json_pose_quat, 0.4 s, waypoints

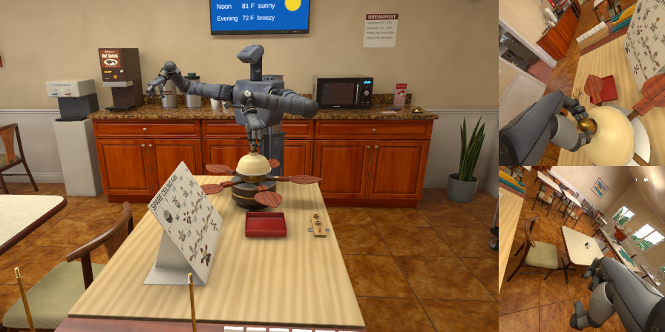R 519 -370 1174, 17 0 -98, 98 1 17, 29, tips 16 16 107, 16 77 108, 6 44 74, -10 40 66, -22 39 59. L 561 396 1039, 0 0 -100, -42 -91 0, 23, tips 15 -26 125, 24 -64 126, 6 -65 125, -10 -40 66, -22 -39 59. Base. Camera 1705 1344 1437, -72 -61 -32, -64 76 -1
{"right": {"position": [0.519, -0.370, 1.174], "rotation": [0.061, 0.703, 0.706, 0.061], "gripper": 0.029, "thumb": [0.016, 0.016, 0.107], "index": [0.016, 0.077, 0.108], "middle": [0.006, 0.044, 0.074], "ring": [-0.010, 0.040, 0.066], "little": [-0.022, 0.039, 0.059]}, "left": {"position": [0.561, 0.396, 1.039], "rotation": [0.000, -0.976, 0.216, -0.001], "gripper": 0.023, "thumb": [0.015, -0.026, 0.125], "index": [0.024, -0.064, 0.126], "middle": [0.006, -0.065, 0.125], "ring": [-0.010, -0.040, 0.066], "little": [-0.022, -0.039, 0.059]}, "base": [0.000, 0.000, 0.000]}

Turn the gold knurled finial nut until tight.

{"right": {"position": [0.520, -0.370, 1.174], "gripper": 0.030, "thumb": [0.015, 0.016, 0.107], "middle": [0.006, 0.044, 0.073], "little": [-0.022, 0.040, 0.059]}, "left": {"position": [0.562, 0.396, 1.037], "rotation": [-0.003, -0.899, 0.439, 0.000], "gripper": 0.005, "thumb": [0.016, -0.041, 0.121], "index": [0.023, -0.055, 0.123], "middle": [0.006, -0.059, 0.123], "ring": [-0.010, -0.041, 0.064], "little": [-0.021, -0.040, 0.057]}, "base": [0.000, 0.000, 0.001]}
